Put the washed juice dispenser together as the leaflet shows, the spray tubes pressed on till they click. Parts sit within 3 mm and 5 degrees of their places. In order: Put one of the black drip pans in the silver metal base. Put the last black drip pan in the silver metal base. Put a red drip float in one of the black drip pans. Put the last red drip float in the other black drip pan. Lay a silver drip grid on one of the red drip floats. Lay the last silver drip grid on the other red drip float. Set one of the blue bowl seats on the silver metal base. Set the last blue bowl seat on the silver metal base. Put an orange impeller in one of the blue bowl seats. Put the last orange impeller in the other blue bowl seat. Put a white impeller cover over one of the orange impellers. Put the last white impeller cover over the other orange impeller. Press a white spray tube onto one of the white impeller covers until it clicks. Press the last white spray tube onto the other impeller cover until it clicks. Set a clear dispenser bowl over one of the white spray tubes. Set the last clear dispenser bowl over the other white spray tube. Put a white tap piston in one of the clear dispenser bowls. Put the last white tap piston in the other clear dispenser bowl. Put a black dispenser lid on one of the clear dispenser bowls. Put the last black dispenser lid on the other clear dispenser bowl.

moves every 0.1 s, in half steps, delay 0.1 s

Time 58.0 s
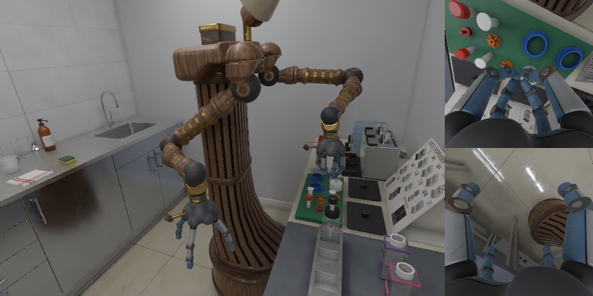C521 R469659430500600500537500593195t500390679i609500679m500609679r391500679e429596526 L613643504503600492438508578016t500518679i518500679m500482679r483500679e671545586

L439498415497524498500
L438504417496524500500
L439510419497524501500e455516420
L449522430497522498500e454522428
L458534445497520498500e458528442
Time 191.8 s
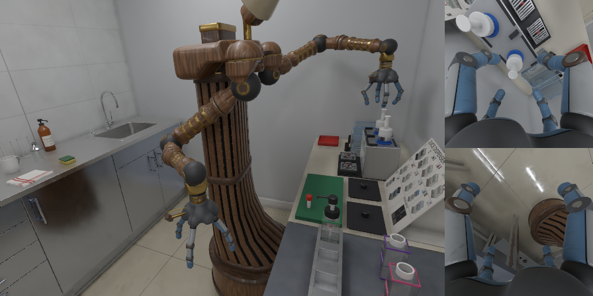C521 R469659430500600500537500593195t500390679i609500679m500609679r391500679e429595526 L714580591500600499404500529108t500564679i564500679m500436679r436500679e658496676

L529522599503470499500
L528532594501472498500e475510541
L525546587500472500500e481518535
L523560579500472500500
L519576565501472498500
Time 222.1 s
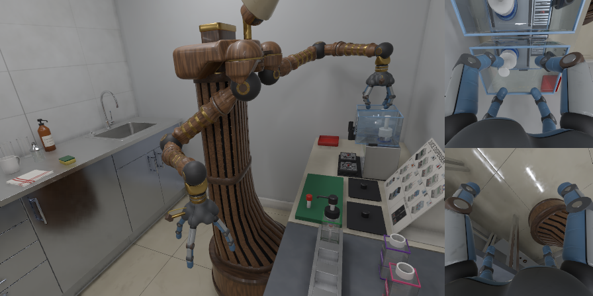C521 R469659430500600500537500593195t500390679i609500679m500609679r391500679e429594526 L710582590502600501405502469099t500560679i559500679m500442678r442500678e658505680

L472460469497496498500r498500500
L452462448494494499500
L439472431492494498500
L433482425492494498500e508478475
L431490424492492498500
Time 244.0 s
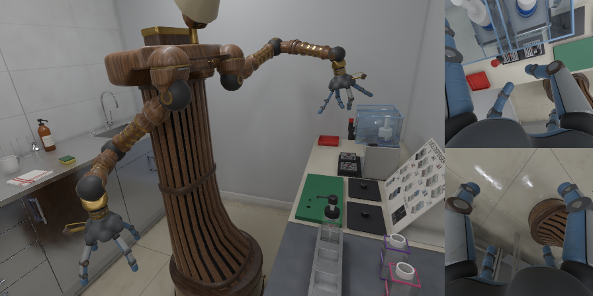C521 R388659419500600500549500587195t500390679i609500679m500609679r391500679e362595519 L663582585522597494509492401043t500531679i646500657m500469679r357500660e585495670

L455512462494480506500e511516497
L459512467495482504500e510502492
L457514463495480504500
L445518451494474506500
L435522438491470507500
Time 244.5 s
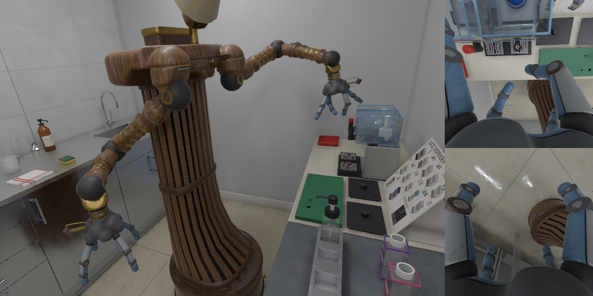C521 R388659419500600500549500587195t500390679i609500679m500609679r391500679e362594519 L650586574519598493531488406043t500531679i646500657m500469679r357500660e588499669

L433524430490468508500
L435526429490466508500
L437526425490466508500
L441526423490466508500
L445526421491466507500
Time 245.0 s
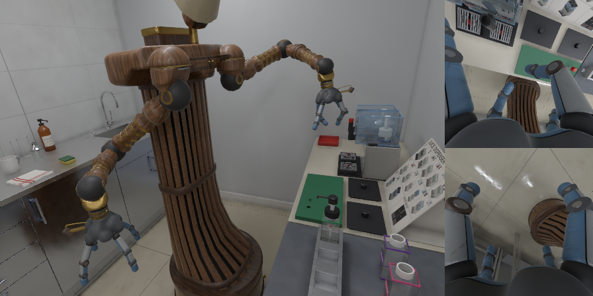C521 R388659419500600500549500587195t500390679i609500679m500609679r391500679e362594519 L632594553514598490561483423043t500531679i646500657m500469679r357500660e597499659

L448526420491466507500
L449526418490466508500
L454526417490466508500
L458526414491466507500
L463526413491466507500
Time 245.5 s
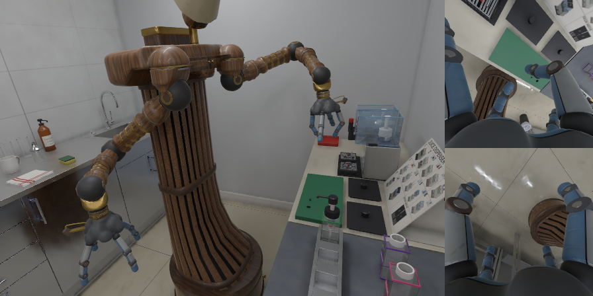C521 R388659418500600500549500587195t500390679i609500679m500609679r391500679e362594519 L618602530511598487585483449043t500531679i646500657m500469679r357500660e609504641

L467526411491466507500
L473526409491466507500
L474526410490464506500
L476528411490466506500
L476532411489466507500
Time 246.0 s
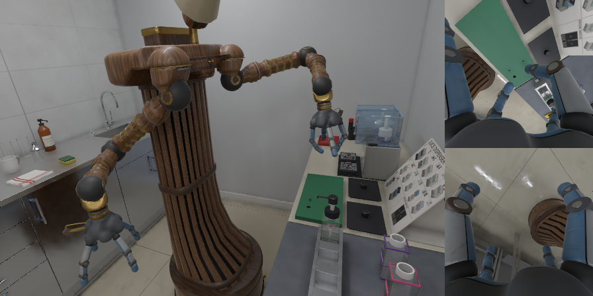C521 R388659418500600500549500587195t500390679i609500679m500609679r391500679e362594519 L611610504510598483598487483043t500531679i646500657m500469679r357500660e619512617

L478538415490466506500
L480548420490466506500
L482556424490466506500
L483566434490466506500
L485576447490466506500
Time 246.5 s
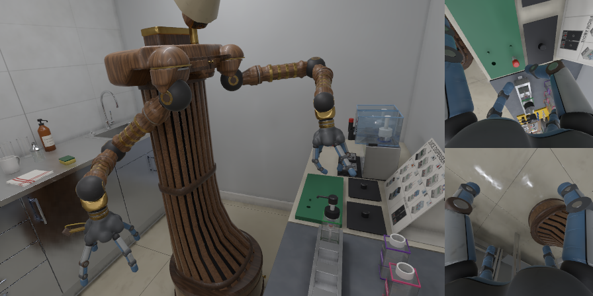C521 R388659418500600500549500587195t500390679i609500679m500609679r391500679e362594519 L605626478510597478598494520043t500531679i646500657m500469679r357500660e622530591

L490578466490468506500
L495572481491472504500
L499558495495482501500
L501540503497492501500
L501522505497496501500
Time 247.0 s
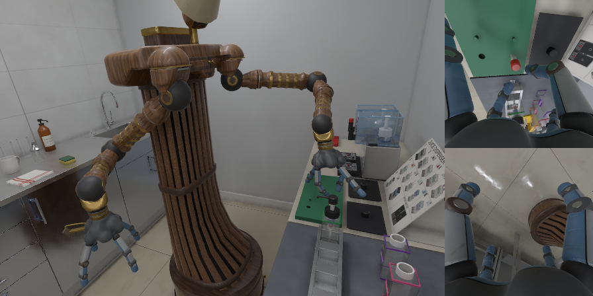C521 R388659418500600500549500587195t500390679i609500679m500609679r391500679e362594519 L603643472511596476591500541043t500531679i646500657m500469679r357500660e621544586

L500510504
L499504502
hold
hold
hold
hold
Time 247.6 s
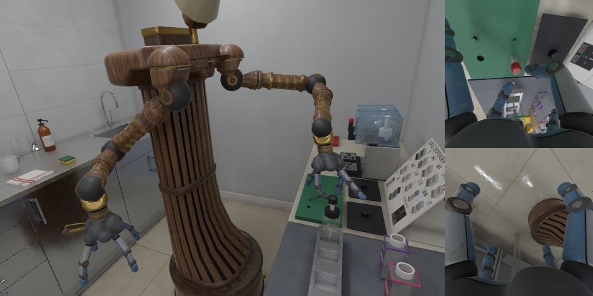C521 R388659418500600500549500587195t500390679i609500679m500609679r391500679e362594519 L603646472511596475591500542043t500531679i646500657m500469679r357500660e621547586

L500498504
L500498507
L501498505
hold
hold
L500510504e499502497
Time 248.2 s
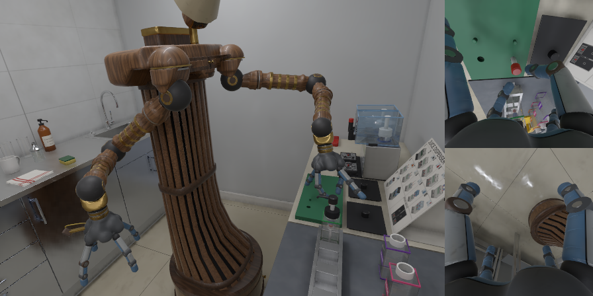C521 R388659418500600500549500587195t500390679i609500679m500609679r391500679e362594519 L604646473511596475591500542043t500531679i646500657m500469679r357500660e621547587

L499522506e499504497
L500530504e498516496
L499532502t500496500m500503500
L499524502t500491500m500508500
L498514503t500487500m500512500
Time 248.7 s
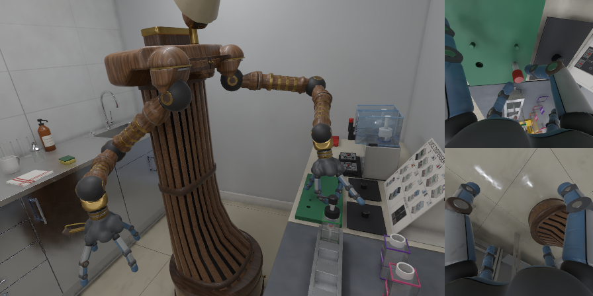C521 R388659418500600500549500587195t500390679i609500679m500609679r391500679e362595519 L604653473511596475591500542036t500528679i646500657m500472679r357500660e621551586

Lt500496499m500503499
Lt500494497i498500501m500509496r499500499
Lt500489494i495500504m500516492r502500502
Lt500483491i492500506m500524487r506500505
Li492500506r508500507
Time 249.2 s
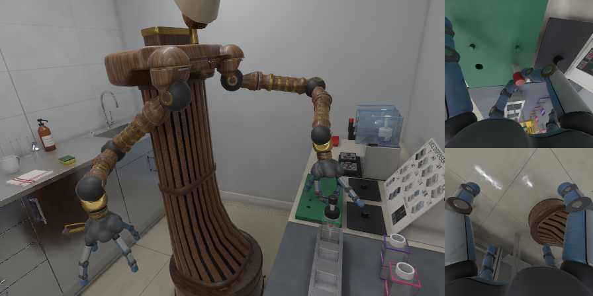C521 R388659418500600500549500587195t500390679i609500679m500609679r391500679e362595519 L604654473511596475591500542020t500520678i643500660m500480678r358500662e620552586

Li492500506r509500506
Li492500506r507500505
Li492500505r507500505
Li492500505r508500505
Li492500505r505500503
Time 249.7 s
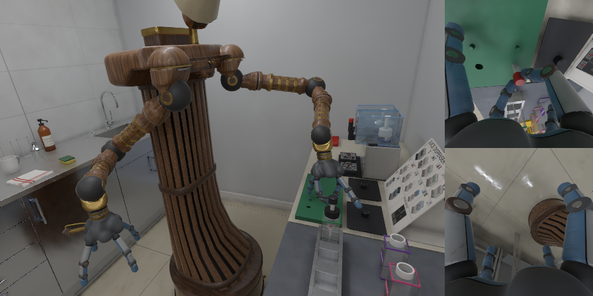C521 R388659418500600500549500587195t500390679i609500679m500609679r391500679e362595519 L604654473511596475591500542020t500519678i629500670m500480678r371500671e620551586

L499496502i492500505r501500500
L499484502i491500505r502500501
L501470503i492500504r504500502
L502464504
L502460508500498500500i496500502r504500502
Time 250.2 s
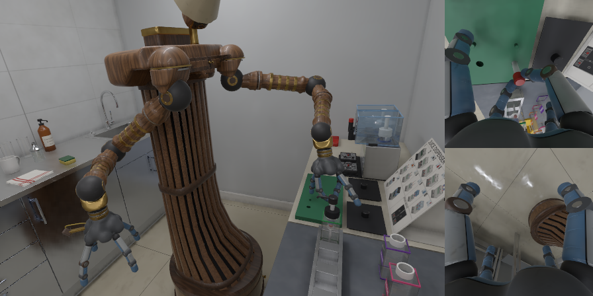C521 R388659418500600500549500587195t500390679i609500679m500609679r391500679e362595519 L604649474511596475591500542020t500519678i618500676m500480678r377500674e621548587

L512446523500494500500
L525432540500492500500r503500501
L534430555500490500500e505450561
L542432567500488500500r503500501e502446567
L546436572500488500500r504500501
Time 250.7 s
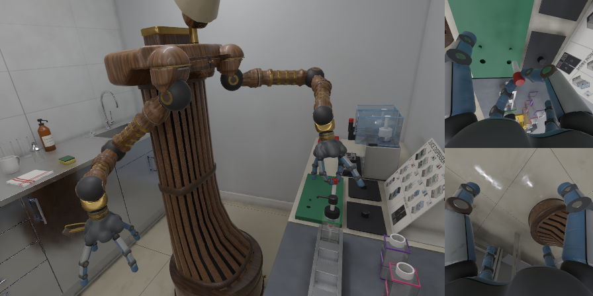C521 R388659418500600500549500587195t500390679i609500679m500609679r391500679e362594519 L610633483514596476588500548020t500519678i616500677m500480678r381500676e622540597

L547442574502490501500
L548442575502490501500
L549446578500490500500
L547446577500488500500
L547448577502488501500
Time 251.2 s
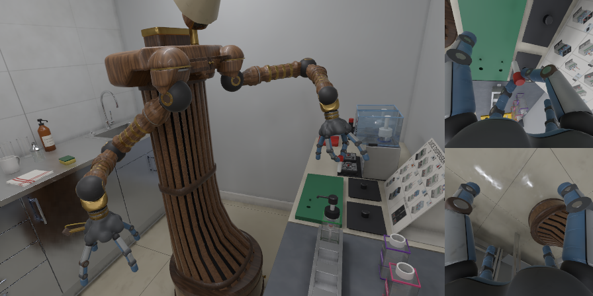C521 R388659418500600500549500587195t500390679i609500679m500609679r391500679e362595519 L624617504516596477582500557020t500519678i615500677m500480677r385500677e620528619

L548446575502490501500e476460567
L550448576500490500500e471458571
L550448576500488500500e469462568
L547448577502488501500e469470560
L548444575500488500500
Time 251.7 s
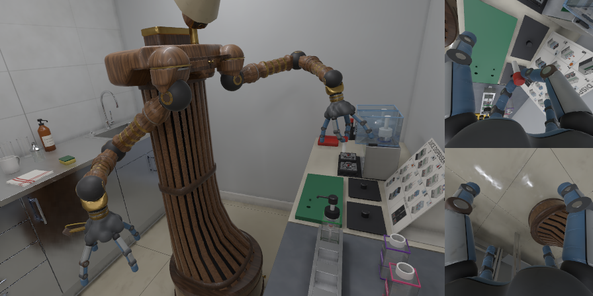C521 R388659419500600500549500587195t500390679i609500679m500609679r391500679e362595519 L639601528518596479574500567020t500519678i615500677m500480677r385500677e610515644

L548446575500488500500
L548448575500490500500
L548448575500490500500
L549450578502488501500
L551452579502488501500
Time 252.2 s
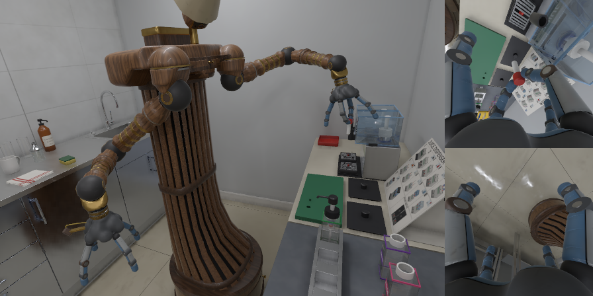C521 R388659419500600500549500587195t500390679i609500679m500609679r391500679e362595519 L652588547520596481568501574020t500519678i615500677m500480677r385500677e602510656

L550462581501488498500
L551476579501490498500
L542504567500490500500
L530528548500492500500
L515536525501494498500
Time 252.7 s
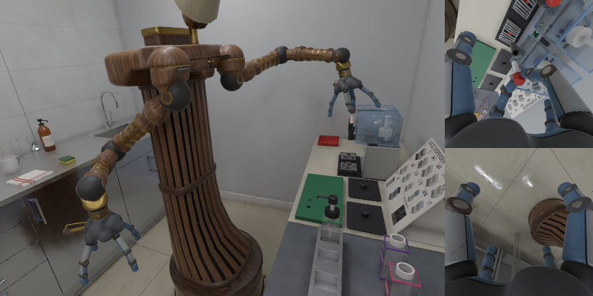C521 R388659419500600500549500587195t500390679i609500679m500609679r391500679e362595519 L666583568521596483560501580020t500519678i615500677m500480677r385500677e594508666

L505530508501496498500
L498520499
L497510498
hold
L496498500
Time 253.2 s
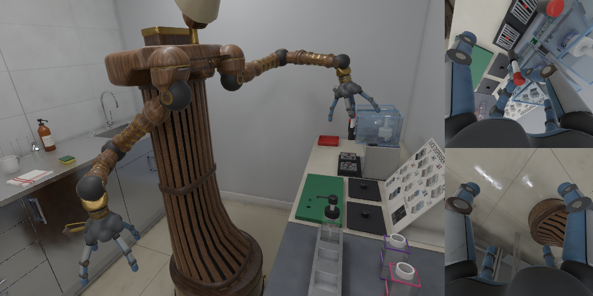C521 R388659419500600500549500587195t500390679i609500679m500609679r391500679e362595519 L667590570522596484558500581020t500519678i615500677m500480677r385500677e594512667

hold
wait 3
L497498498
L495498497
hold
hold
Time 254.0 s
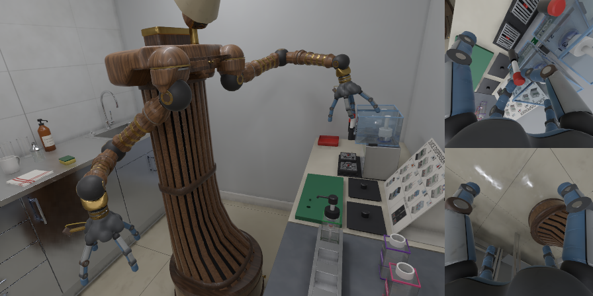C521 R388659419500600500549500587195t500390679i609500679m500609679r391500679e362595519 L667590569522596484558500581020t500519678i615500677m500480677r385500677e594512667

hold
L498504499501500498500
L498512499
L497520498
L497524501
L497528501
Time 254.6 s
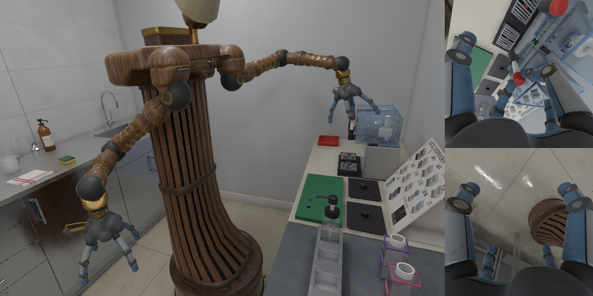C521 R388659419500600500549500587195t500390679i609500679m500609679r391500679e362595519 L667593569523596484558500581020t500519678i615500677m500480677r385500677e595513667

L497534501
L497538501501500498500
L498538499
L498528499
L496518500
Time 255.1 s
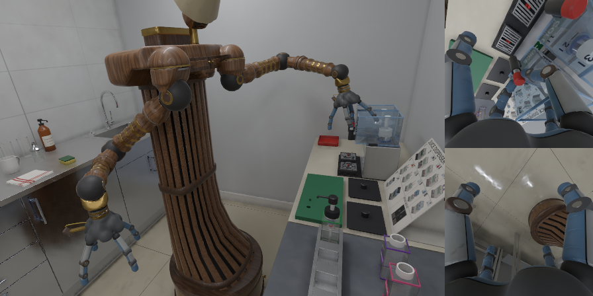C521 R388659419500600500549500587195t500390679i609500679m500609679r391500679e362595519 L667604569523596484558499581020t500519678i615500677m500480677r385500677e596519667

L496506500
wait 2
L498498499t500492496m500511494
Lt500499500m500501500
Lt500501500m500499500
Lt500502500m500498500
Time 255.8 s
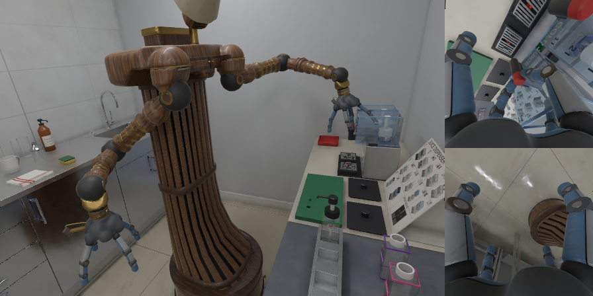C521 R388659419500600500549500587195t500390679i609500679m500609679r391500679e362595519 L667606569523596485558499581022t500520679i615500677m500479678r385500677e596520667

Lt500502499m500498499
Lt500502499i502500499r498500499
Lm500498500
Lt500502501i510500495r490500495
L497488501t500505501i517500490m500495501r485500492
L497474501i522500486r479500487
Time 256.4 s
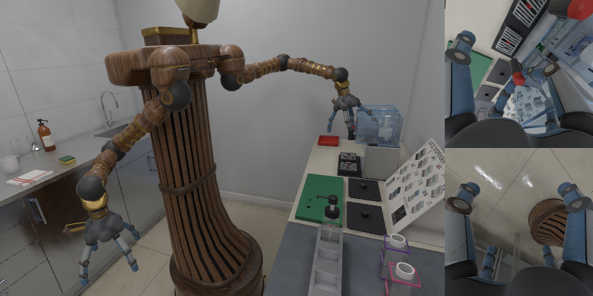C521 R388659419500600500549500587195t500390679i609500679m500609679r391500679e362595519 L667606569523596485558499581028t500524678i618500676m500476677r382500675e596520667

L497466501t500507500i518500488m500493501
L496466500500502500500i512500491r489500493
L492466498503512499500i507500494r493500496
L486466492504522498500i505500496r495500496
L478466487502528497500r495500496
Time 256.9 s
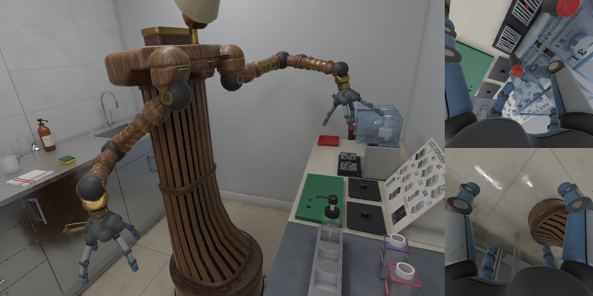C521 R388659419500600500549500587195t500390679i609500679m500609679r391500679e362595519 L666598569523596484561498579043t500532678i642500660m500469679r359500662e595515667

L471466483502534497500
L467466481503536495500
L464470479503536495500
L466474480502532497500
L471478483501528498500
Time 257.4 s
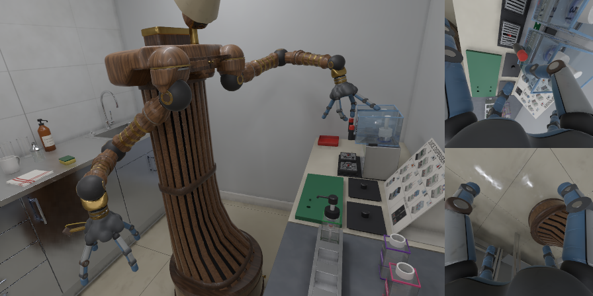C521 R388659419500600500549500587195t500390679i609500679m500609679r391500679e362595519 L659589564522596480583493555044t500532678i646500658m500469679r354500657e593511668

L476484486501522498500
L479486488501518498500
L477482484502522497500
L474478477502528497500
L475474469502534497500
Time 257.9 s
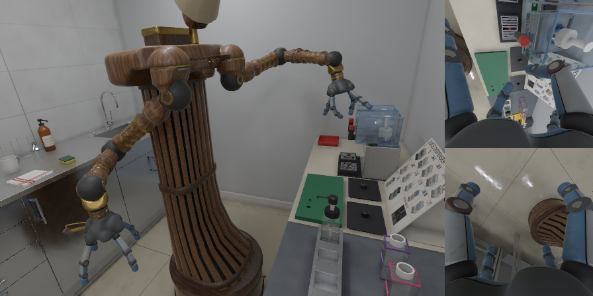C521 R388659419500600500549500587195t500390679i609500679m500609679r391500679e362595519 L651583559519595477594489531044t500532678i646500658m500469679r354500657e593509668

L479470464503536495500
L486472461503536495500
L492472458502534497500
L498474457502534497500
L504474458503536495500
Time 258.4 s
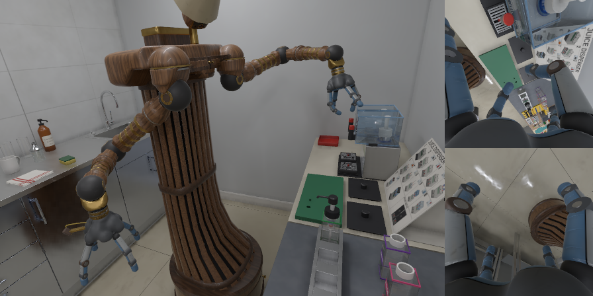C521 R388659419500600500549500587195t500390679i609500679m500609679r391500679e362595519 L648576548514595473599484497044t500532678i646500658m500469679r354500657e598508662

L507476457503536495500
L513478459503534495500
L514480462502532497500
L512482468502528497500
L511486474500522496500
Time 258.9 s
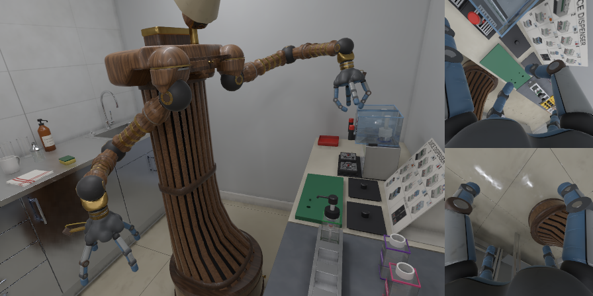C521 R388659418500600500549500587195t500390679i609500679m500609679r391500679e362595519 L650571538509596472592481467044t500532678i646500658m500469679r354500657e604508653

L507488481499518497500
L509490477502520497500
L517492468503526495500
L521496461503532495500
L520504458503534495500
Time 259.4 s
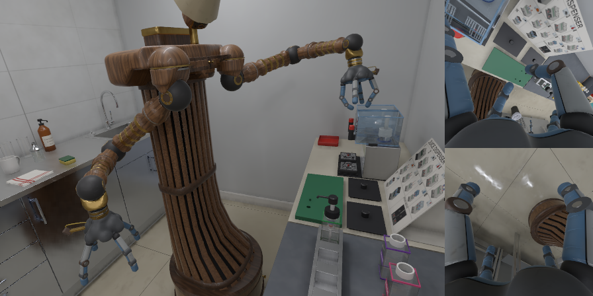C521 R388659419500600500549500587195t500390679i609500679m500609679r391500679e362595519 L654568530506596472582479446044t500532678i646500658m500469679r354500657e609509644

L519516460503534495500
L515526467501536494500
L514532473501536494500
L511538478503534495500
L507542484503534495500
